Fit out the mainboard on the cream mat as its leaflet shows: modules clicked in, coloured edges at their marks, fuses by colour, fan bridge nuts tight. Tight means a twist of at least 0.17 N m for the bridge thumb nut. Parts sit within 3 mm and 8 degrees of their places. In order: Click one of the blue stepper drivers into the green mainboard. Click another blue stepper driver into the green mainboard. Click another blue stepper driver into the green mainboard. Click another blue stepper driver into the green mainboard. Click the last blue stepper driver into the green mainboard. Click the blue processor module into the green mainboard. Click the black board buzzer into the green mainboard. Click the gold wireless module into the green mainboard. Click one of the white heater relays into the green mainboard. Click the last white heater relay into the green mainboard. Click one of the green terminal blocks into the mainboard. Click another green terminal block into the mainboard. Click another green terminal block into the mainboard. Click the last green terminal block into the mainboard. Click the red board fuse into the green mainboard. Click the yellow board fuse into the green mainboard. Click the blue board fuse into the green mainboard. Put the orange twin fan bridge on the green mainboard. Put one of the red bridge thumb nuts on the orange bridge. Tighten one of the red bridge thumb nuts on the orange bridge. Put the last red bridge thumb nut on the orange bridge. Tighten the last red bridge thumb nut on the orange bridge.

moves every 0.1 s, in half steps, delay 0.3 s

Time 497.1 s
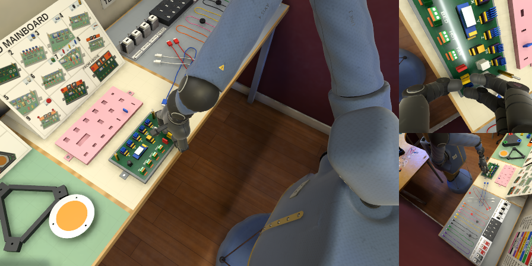C559 R484713378486596523450473583006t500483659i515517660m485507658e561565419

hold
R502500499499500498500i500494498e501500502
Rt500505498i500492497m500498500
R500500500499500498500
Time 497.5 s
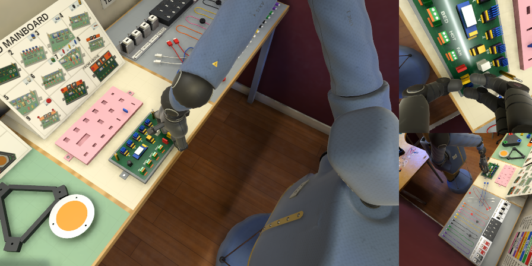C559 R483713378490597521449477583006t500483658i515517660m485507658e560566420

R500502500498500497500m500498499
R501504497
R501504497
hold
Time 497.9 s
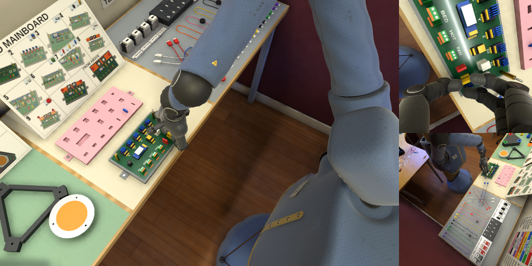C559 R484713378491598520449479583005t500484658i515517660m485505658e561566420

hold
R501504497t500506497i500490496m500499499
R501506497t500507497m500498499
R501506497
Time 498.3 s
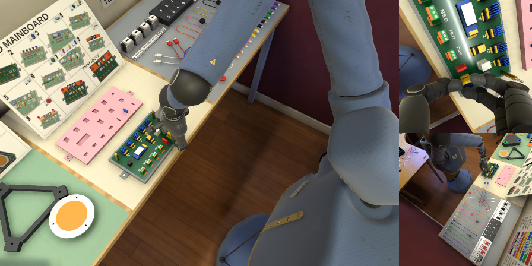C559 R484713378492598519449480584004t500484658i515517660m485504658e560567420

R501508497
R501508497
R501506497
hold
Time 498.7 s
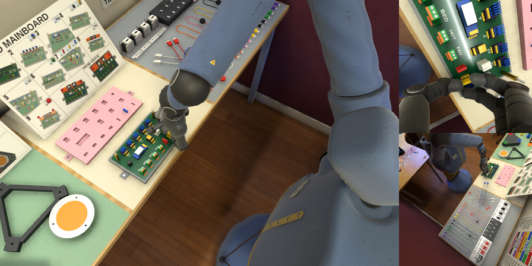C559 R484714378492598519449480584003t500485657i515517660m485503657e560567421

hold
R501502497501500502500
R501500497503500505500
R501498497503500505500t500505498i500488494
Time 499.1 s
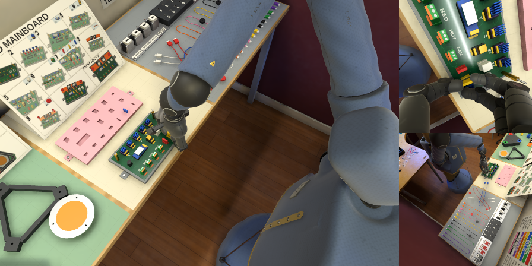C559 R484714378492598519449479584002t500486657i515518660m485503657e559567420

R502496499503500505500
R502496499503500505500
R501496497503500505500
hold
